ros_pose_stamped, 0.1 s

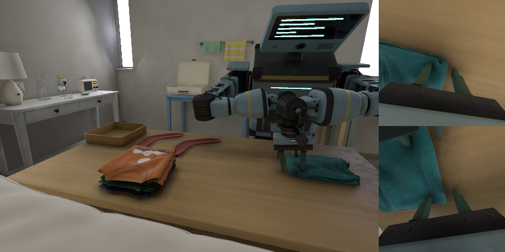R 393 -15 23, 11 13 -99, -4 -99 -13, 51. L 518 -13 24, -5 14 -99, -4 -99 -14, 49. Base. Camera 1243 -149 354, -92 -29 -27, -30 96 0
right_pose: {position: {x: 0.3930, y: -0.0146, z: 0.0231}, orientation: {x: -0.996, y: 0.024, z: -0.052, w: 0.066}}
right_gripper: {position: 0.0508}
left_pose: {position: {x: 0.5175, y: -0.0126, z: 0.0243}, orientation: {x: -0.997, y: 0.018, z: 0.029, w: 0.070}}
left_gripper: {position: 0.0486}
base: {forward: 0.0000, left: 0.0000, turn_left: 0.000}

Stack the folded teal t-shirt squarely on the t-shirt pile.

right_pose: {position: {x: 0.3927, y: -0.0139, z: 0.0213}, orientation: {x: -0.996, y: 0.024, z: -0.052, w: 0.066}}
left_pose: {position: {x: 0.5172, y: -0.0116, z: 0.0228}, orientation: {x: -0.997, y: 0.019, z: 0.029, w: 0.070}}
